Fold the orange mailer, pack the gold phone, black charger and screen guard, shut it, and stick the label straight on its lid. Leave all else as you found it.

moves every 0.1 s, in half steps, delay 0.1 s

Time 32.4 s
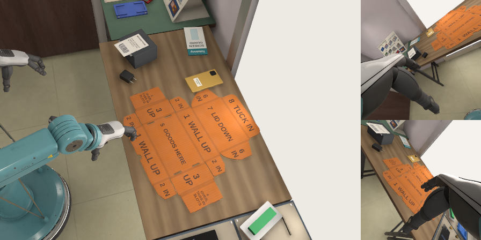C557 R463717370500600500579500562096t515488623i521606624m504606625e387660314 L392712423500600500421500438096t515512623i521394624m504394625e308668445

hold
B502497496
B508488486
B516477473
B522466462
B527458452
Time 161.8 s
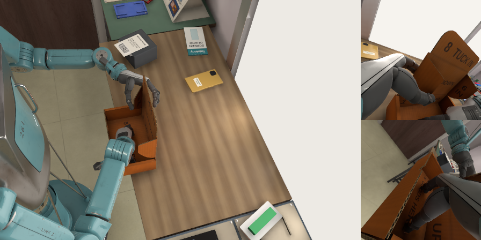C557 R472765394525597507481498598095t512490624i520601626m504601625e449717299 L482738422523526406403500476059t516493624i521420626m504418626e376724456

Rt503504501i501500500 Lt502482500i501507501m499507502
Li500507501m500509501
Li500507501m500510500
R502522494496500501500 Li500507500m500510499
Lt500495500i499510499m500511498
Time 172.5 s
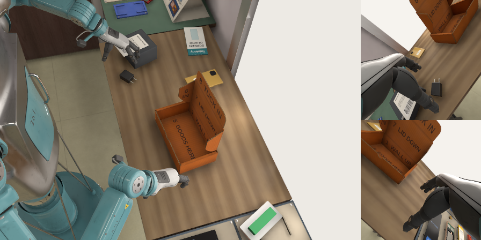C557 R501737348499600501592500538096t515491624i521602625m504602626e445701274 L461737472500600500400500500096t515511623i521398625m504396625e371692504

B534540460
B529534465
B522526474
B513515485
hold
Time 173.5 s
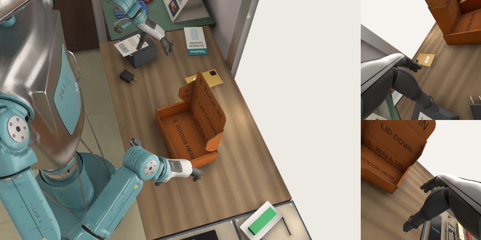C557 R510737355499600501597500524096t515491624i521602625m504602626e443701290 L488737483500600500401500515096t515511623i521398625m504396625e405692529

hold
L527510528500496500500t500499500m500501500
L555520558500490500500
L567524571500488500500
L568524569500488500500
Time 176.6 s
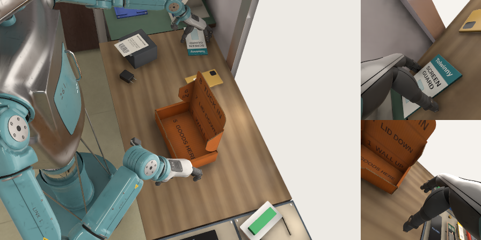C557 R510737355499600501597500524096t515491624i521602625m504602626e443701290 L531765528501600501401501489096t515509624i521398625m504397625e438703513

Lt500488500i500511500m500513501
Lt500501500i500499500m500513500
Lt500496501i500503501m501500500
L498504499t500490501i500506501m500499500
Lt500483501i500509501m500499500
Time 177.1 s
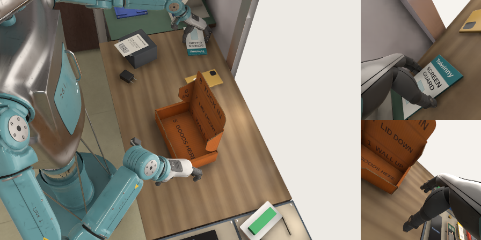C557 R510737355499600501597500524096t515491624i521602625m504602626e443701291 L532765528501600501401501489081t515503624i521406625m504407625e438703513

Lt500485501i499507501m500501501
Li499508500m500503500
hold
hold
hold
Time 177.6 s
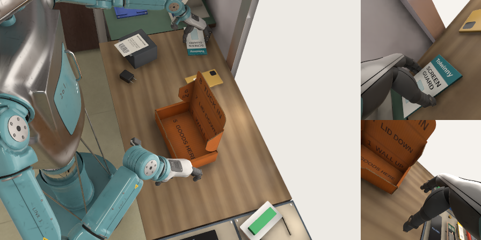C557 R510737355499600501597500524096t515491624i521602625m504602626e443701291 L531765528501600500401501489078t515499625i521407625m504406625e438703513

hold
L501502498
L501492498
L499476497
L494448492
L488428479500498500500
L473440449501496498500
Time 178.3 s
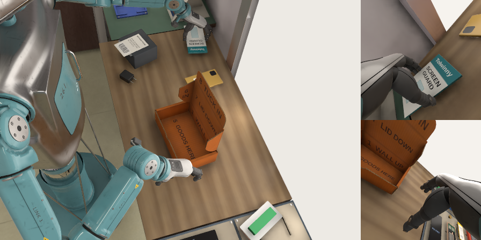C557 R510737355499600501597500524096t515491624i521602625m504602626e443701291 L531760527500600500401500489078t515499625i521407625m504406625e436702515

L459464421501496498500
L451478406499496497500
L450482403499494497500
L448484403499494497500
L448484403499496497500
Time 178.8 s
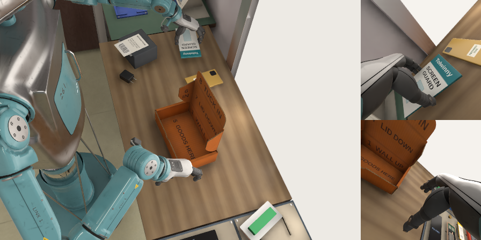C557 R510737355499600501597500524096t515491624i521602625m504602626e443701291 L520749507503600501401503484078t515499625i521407625m504406625e424704518

L450484403501496498500
L450486403501496498500
L450486403501496498500
L450484403501494498500
L450484403501494498500
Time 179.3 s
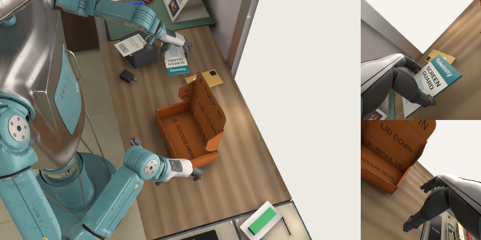C557 R510737355499600501597500524096t515491624i521602625m504602626e443701291 L507745481505600502402506480078t515499625i521407625m504406625e418712512

L450484403499496497500
L450484403499496497500t501488500i500509501
L450484403501496498500
L450484403501494498500e510532432
L454484403501494496500e514530427
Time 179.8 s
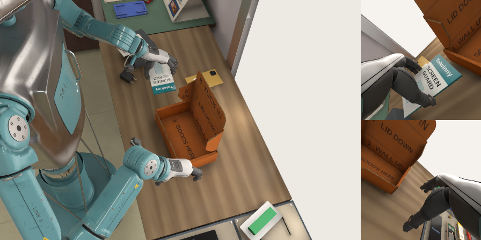C557 R510737355499600501597500524096t515491624i521602625m504602626e443701291 L493741456508600502404508475078t515499624i521407625m504406625e417722497

L468488399501494496500e520528414
L486492396501494496500e528524402
L511496396501492496500e538514399
L531502399502490494500e544502399
L543504403502490494500e545494403
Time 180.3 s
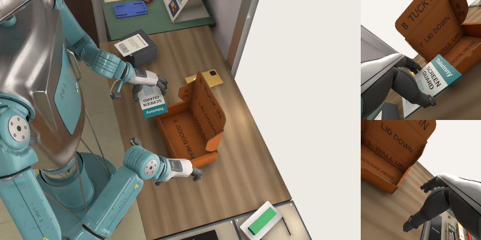C557 R510737355499600501597500524096t515491624i521602625m504602626e443701291 L488738429512599504406513469078t515499624i521407625m504406625e424728474

L549506409501492496500e545486414
L557512428497494503500e557476441
L564516452496496507500e568468472
L568520474494498511500e571466494
L568522487493500515500e568464504
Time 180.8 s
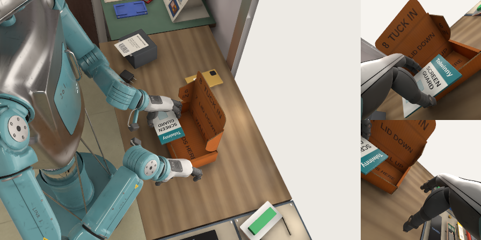C557 R510737355499600501597500524096t515491624i521602625m504602626e443701291 L501741408512599505408513462078t515499624i521407625m504406625e438723455

L568522491491502514500e565460507
L564520492491502514500e559460505
L539512496495500509500e537474502
Le514490502
hold
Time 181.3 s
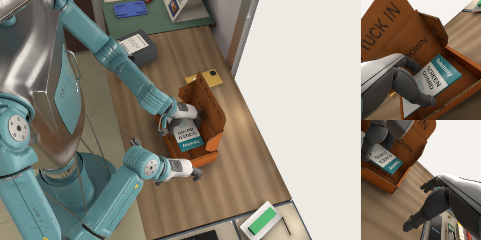C557 R510737355499600501597500524096t515491624i521602625m504602626e443701291 L517746405500600500408500462078t515499624i521407625m504406625e454714455

hold
L502528501e505498510
L502554501e511494518
L502564501e509496518
L499562502e497502508
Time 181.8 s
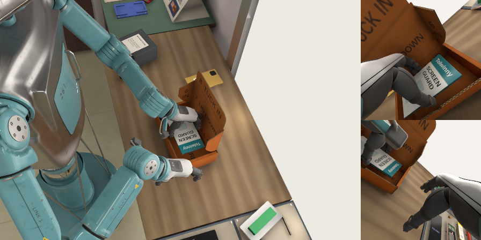C557 R510737355499600501597500524096t515491624i521602625m504602626e443701291 L517751405500600500408500462078t515499624i521407625m504406625e455713457

L500548500e492506499
L500532500
L500522500
L500518500
hold
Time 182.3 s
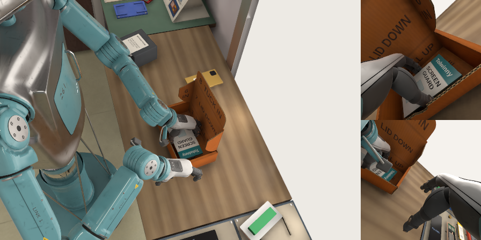C557 R510737355499600501597500524096t515491624i521602625m504602626e443701290 L517763405500600500408500462078t515499624i521407625m504406625e454714458

L500504500
hold
L500500500
Lt501491501i500507501
Lt500497500i500502500m500501500
Lt500501500i500499500m500499500
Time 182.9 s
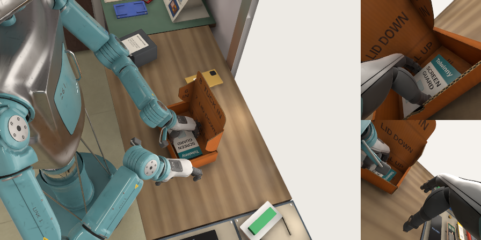C557 R510737355499600501597500524096t515491624i521602625m504602626e443701291 L517764405500600500408500462078t515499624i521407625m504406625e454714457

Lt500501500m500498500
Lt500501500i500498500m500498500
Lt500502500i500498500m500497500
Lt500503500i500496500m500496500
Li500497500m500496500
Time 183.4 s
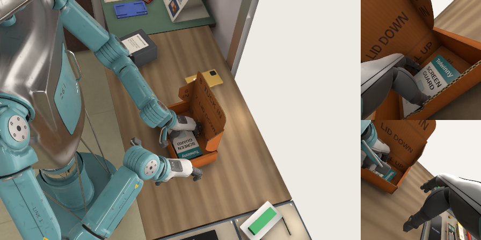C557 R510737355499600501597500524096t515491624i521602625m504602626e443701291 L517764405500600500408500462085t515503624i521403625m504403625e454714457

Li500499500m500496500
Lt500502500
Lm500497500
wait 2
Lt501502500
L500496500
L498468499
L498436499
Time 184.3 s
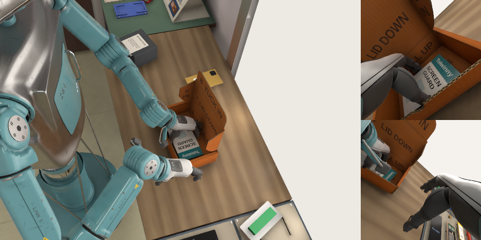C557 R510737355499600501597500524096t515491624i521602625m504602626e443701291 L517763405500600500408500462089t515505625i521402625m504399625e454714457

L496418501501500498500t500502499m500500499
L485420501503500497500t500501500i500501500m500501500e516488509
L454434506505500491500t500500499i499500500m500503500e502500520
L422450514507500485500t500499500
L405462527508502482500i500499500
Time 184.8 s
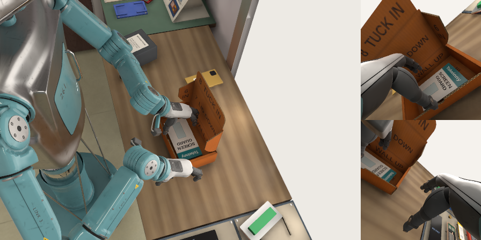C557 R510737355499600501597500524096t515491624i521602625m504602626e443701290 L513745405504600501408504462090t515506624i521402625m504400625e456712460

L404472542508502484500e453534541
L422484565504504493500e441536558
L440492586501508503500e442526580
L452496600500512506500e450508601
L462500601500514506500e454490613
